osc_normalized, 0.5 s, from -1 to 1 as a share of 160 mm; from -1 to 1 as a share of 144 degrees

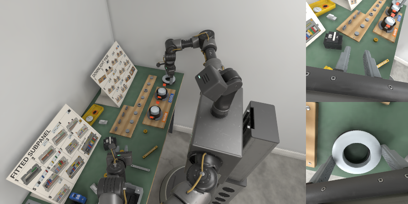R 389 -584 19, 0 0 -100, 51 -86 0, 102. L 450 146 160, 30 -78 -54, -93 -36 0, 30. Base. Camera 148 536 1024, 21 -63 -75, -95 -30 -2

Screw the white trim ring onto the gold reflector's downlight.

[0.000, -0.001, 0.164, 0.000, 0.000, 0.020, -0.65, 0.000, 0.000, 0.000, 0.000, 0.000, 0.000, 0.46, 0.000, 0.000, 0.000]
